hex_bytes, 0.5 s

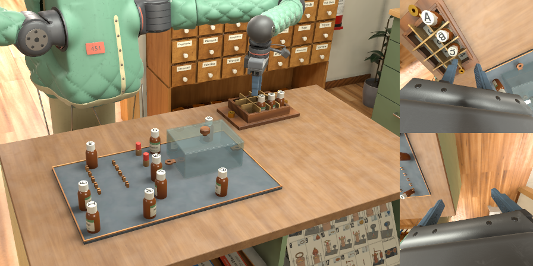R -577 577 1053, 0 100 0, -83 0 -56, 110. L 215 728 1576, 2 100 -1, -30 -1 -95, 40. Base. Camera 861, 2 50 87, 100 -4 0

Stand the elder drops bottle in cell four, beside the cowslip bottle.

8008088048008008000005F2CF27158017F27FFA3A800800800
